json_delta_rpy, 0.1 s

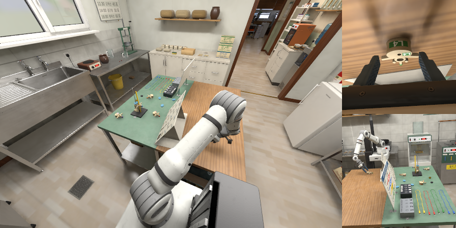R -96 -509 48, 58 -5 -81, 9 100 0, 66. Base. Head -68 43. Camera -45 73 777, 28 -68 -68, -93 -38 0

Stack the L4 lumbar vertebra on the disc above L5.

{"arm": {"position": {"x": 4.1, "y": 0.3, "z": -8.8}}}
